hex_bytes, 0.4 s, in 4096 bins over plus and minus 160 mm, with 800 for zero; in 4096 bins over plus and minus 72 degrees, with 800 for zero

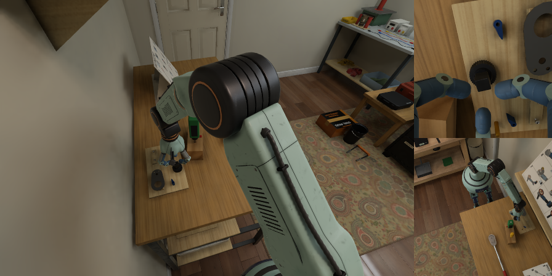R -130 628 438, 0 100 0, -93 0 37, 30, tips 0 -23 133, 19 11 133, -20 12 133. Base. Head -16 48. Camera 703, 0 74 67, 100 0 0

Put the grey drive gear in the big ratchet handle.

7F67F79CB8057FE7F7CA3800800800800800800800800800800800800800800
